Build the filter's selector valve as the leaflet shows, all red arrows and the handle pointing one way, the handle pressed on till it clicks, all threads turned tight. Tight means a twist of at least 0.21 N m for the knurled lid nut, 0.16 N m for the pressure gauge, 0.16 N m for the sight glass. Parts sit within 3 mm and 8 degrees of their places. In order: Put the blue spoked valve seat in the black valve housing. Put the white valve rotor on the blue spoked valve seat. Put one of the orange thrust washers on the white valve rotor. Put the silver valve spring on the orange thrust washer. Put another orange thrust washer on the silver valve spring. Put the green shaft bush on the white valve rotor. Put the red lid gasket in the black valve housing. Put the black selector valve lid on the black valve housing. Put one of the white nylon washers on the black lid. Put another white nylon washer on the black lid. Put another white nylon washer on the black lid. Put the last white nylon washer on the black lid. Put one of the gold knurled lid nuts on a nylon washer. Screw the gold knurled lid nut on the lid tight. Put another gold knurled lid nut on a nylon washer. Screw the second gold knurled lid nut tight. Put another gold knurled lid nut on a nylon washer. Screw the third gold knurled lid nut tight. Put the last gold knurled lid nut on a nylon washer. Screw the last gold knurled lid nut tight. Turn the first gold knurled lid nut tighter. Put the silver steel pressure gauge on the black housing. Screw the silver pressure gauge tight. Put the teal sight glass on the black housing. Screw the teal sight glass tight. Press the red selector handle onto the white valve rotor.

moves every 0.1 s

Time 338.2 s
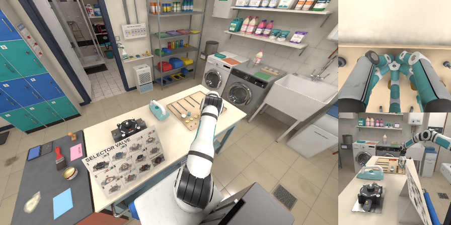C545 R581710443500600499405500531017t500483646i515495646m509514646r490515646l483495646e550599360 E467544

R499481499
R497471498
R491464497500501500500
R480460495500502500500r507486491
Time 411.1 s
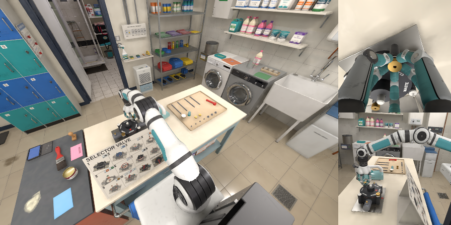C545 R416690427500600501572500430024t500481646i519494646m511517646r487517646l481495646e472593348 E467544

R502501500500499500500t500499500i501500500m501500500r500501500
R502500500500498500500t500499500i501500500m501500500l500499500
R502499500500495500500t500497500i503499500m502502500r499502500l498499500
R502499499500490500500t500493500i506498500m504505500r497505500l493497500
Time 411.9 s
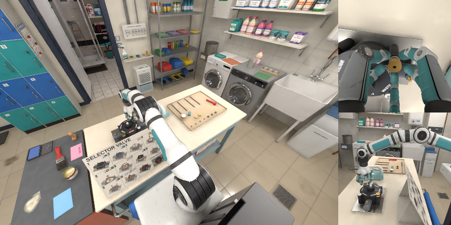C545 R416690427500600501598500480039t500473646i525492646m516522646r483523646l473491646e472592348 E467544

R502498499500447500500
R502498499500447500500t500499501
R501498499500447500500
R502499500500448500500
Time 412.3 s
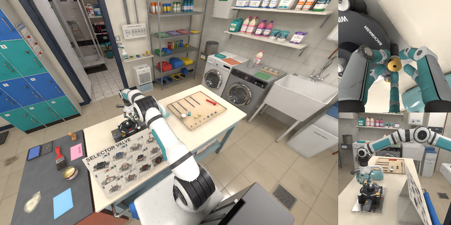C545 R416690427500600501577500564039t500472647i526491647m516522646r484522647l474492647e472591348 E467544

R502499500500448500500
R502498499499447500500
R502498499499447500500
R502499499500448500500
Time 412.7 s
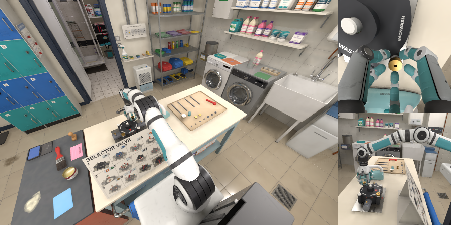C545 R416689426499600500510500599039t500472647i526491647m516522646r484522647l474492647e473592348 E467544

R502499499500448500500
R501499500500447500500
R502499500500447500500
R502499500500447500500
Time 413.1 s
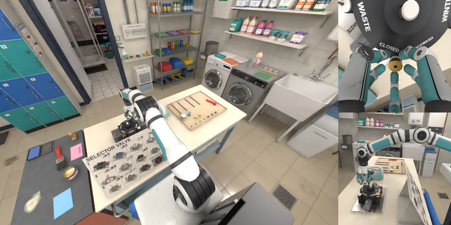C545 R417689426500600499437500577039t500472647i526491647m516522646r484522647l474492647e473592348 E467544

R502499500500448500500
R502499499500448500500
R501499499500447500500
R501498500500447500500
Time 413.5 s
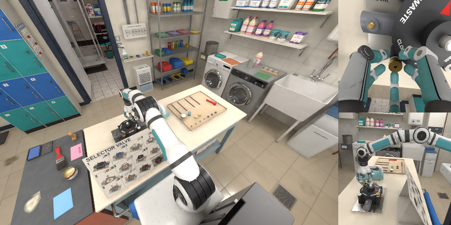C545 R417689427500600499402500520039t500472647i526491647m516522646r484522647l474492647e473593348 E467544

R501499500500448500500
R501499500500448500500
R501499500500447500500
R501499500500447500500
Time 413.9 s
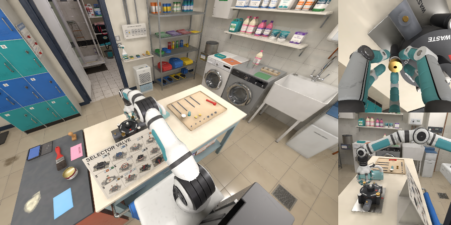C545 R417689427501600499416500445039t500472647i526491647m516522646r484522647l474492647e472593348 E467544

R501499499500448500500
R501499499500448500500
R501499499500447500500
R501499499500447500500
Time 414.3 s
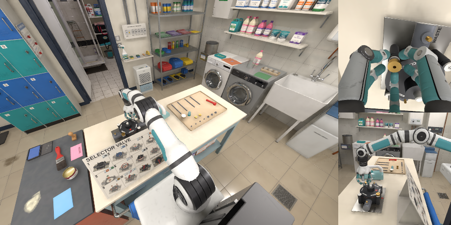C545 R416690427501600500479500402039t500472647i526491647m516522646r484522647l474492647e472593348 E467544

R501499499500448500500
R501498500500451500500
R502498500500469500500
hold
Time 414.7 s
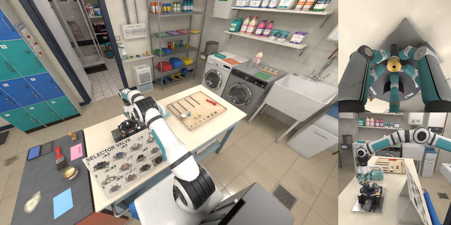C545 R417689427501600500544500410039t500472647i526491647m516522646r484522647l474492647e472593348 E467544

R502499500500498501500
R501499500
hold
R501499499t500503500i498501500r502498500l502501500
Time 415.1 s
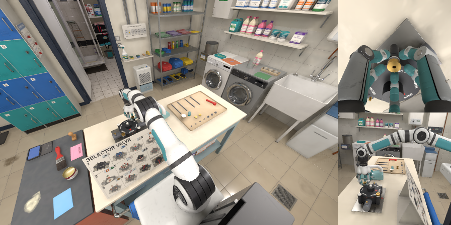C545 R416689427501600500545500411039t500472647i526491647m516522646r484522647l474492647e472593348 E467544

Rt500506500i495502500m498497501r504496500l505502500
R501499499500501500500r504496500l505502500
Rt500506500i495502500r503495500l506502500
R502499499500501500500t500504500i495501500m497495500r503496500l505501500
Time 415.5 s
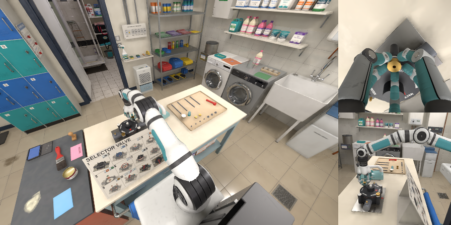C545 R416690427501600500544500410030t500478647i521493647m515520647r487518647l478493647e472593348 E467544

R502499500500502500500t500502499i498501499m498498499r501498499l502500499
R502499500500503500500t500505497i494502496m495494496r504494496l507502496
R502499500500504500500t500508496i491503495m494492495r506491494l511504494
R502498500501509500500
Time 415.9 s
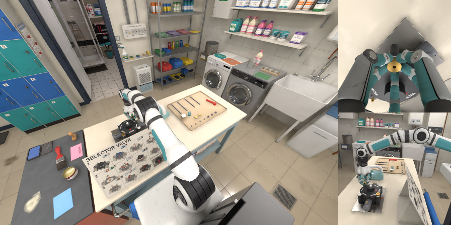C545 R416690427501600500539500408023t500481646i517494645m512516645r489516646l481494646e472593348 E467544

R502498500501526500500t500509495i489504494m493491494r508488493l513504493
R502498499500543500500t500509495i488504493m492490493r509487492l514504492
R502498500500551500500t500510494i487504492m491488492r509485491l516505491
R502498500500552500500t500512493i485504491m490488491r510484489l517506490
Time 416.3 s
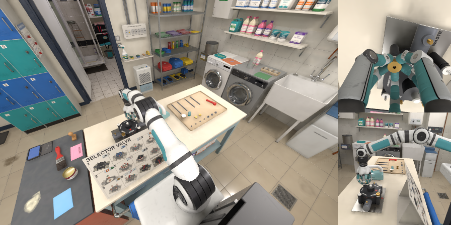C545 R417690427501600500477500403022t500482645i517495645m512515645r489516646l482494646e472593348 E467544

R502497500500552500500t500513493i483505490m489486490r511483488l519506489
R502497500500553500500i482505489m488485489r512482487l519506488
R502497500500553500500t500513493r512481487
R503497499501553500500m487485489r511481487
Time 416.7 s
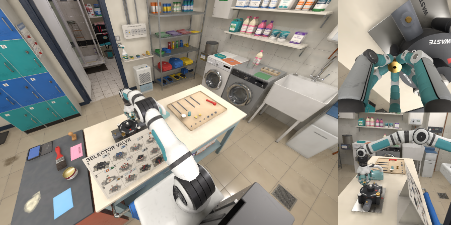C545 R417690427501600499415500447021t500482645i517495645m512515645r490516646l482494645e472594348 E467544

R503497499501553500500m487486489
R502497500500552500500l518506489
R502497500500552501500
R503497500500553501500
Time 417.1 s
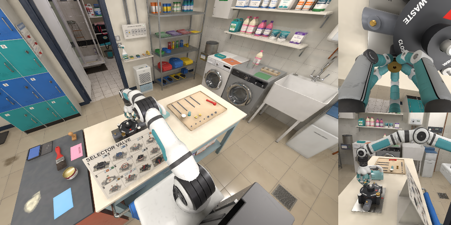C545 R417690426500600499402500522021t500482645i517495645m512515645r489516646l482494645e473593348 E467544

R503497500500553500500
R502497500500553500500
R502497500500553500500
R503497500500553500500t500512493i482504490m487487490r511482488l517507490
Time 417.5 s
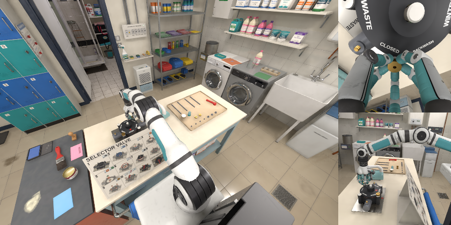C545 R416690426499600499438500579021t500482645i517495645m512515645r489516646l482494645e473593348 E467544

R503497500500553500500
R503497500500552500500
R503497500500552500500
R503497500500553500500
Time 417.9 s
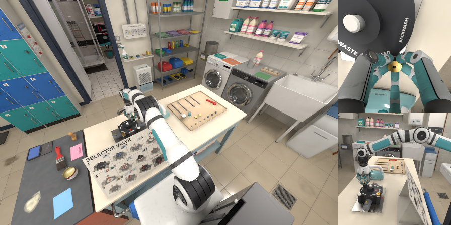C545 R416690426499600500521501598021t500482646i517495645m512515645r490516646l482494646e473592348 E467544

R503497499500553500500
R503497499500553500500
R503497500500553500500r510483489l517508490
R503497500500553500500
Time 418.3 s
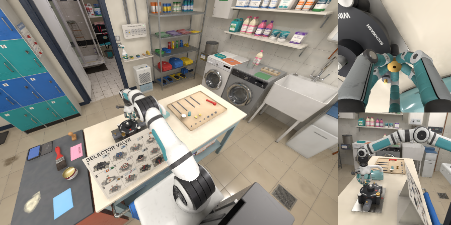C545 R416690426499600500584501554021t500482646i517494645m512515645r489515646l482494646e473592348 E467544

R502497499500552500500
R502497499500552500500
R502497499500553500500
R502497499500553500500
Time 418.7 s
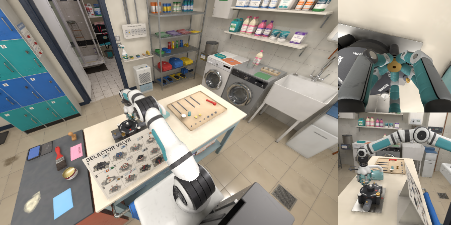C545 R416690426500600501598500479021t500482646i517494645m512515645r489515646l482494646e473592348 E467544

R502497500500553500500m487489490
R502497500500549500500
R502497499500531500500
R502497499
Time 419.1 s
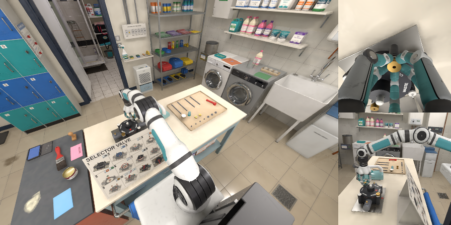C545 R416690427500600501571500430021t500482646i516495645m511515645r489515646l481494646e473592348 E467544

Rt500510495i486503492m490491493r508485491l514507491
Rt500508496i489502494m492494495r506488493l511506493
Rt500506497i492501496m494495496r505491495l509505495
Rt500502499i497501499m498498499r502497499l503502499
Rt500500499i500501500m501500500r501500500l501500500
Ri501500500r500501500l500500499
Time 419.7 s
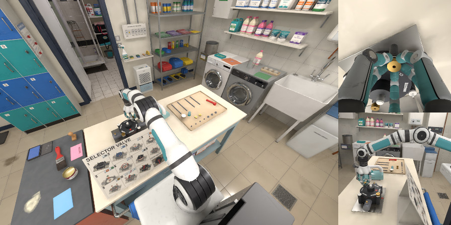C545 R416690427500600501571500430024t500480646i517495646m512516645r488516647l480493647e472592348 E467544

R502498499500499500500t500500499m500501499l500500499
R502499499500498500500t500499500i500500499m500501499r500500499l499500499
R502499499500498500500t500497500i502499499m501503500r498502499l497500500
R501499500500496500500t500494500i507498500m503505501r496505499l494499500
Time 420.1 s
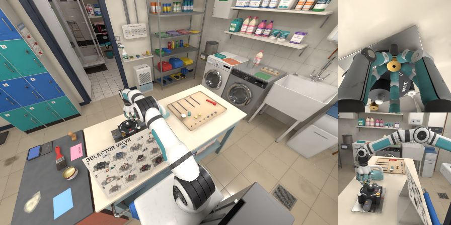C545 R416689427500600501573500432028t500478646i519494645m513518645r487518646l478493646e472592348 E467544

R501499500500491500500t500494500i507497500m504505501r496505500l494499500
R501499499500474500500i506498501m503503501l496499500
R501499499500457500500t500498501i503499501r499502501l499499500
R501499499500449500500
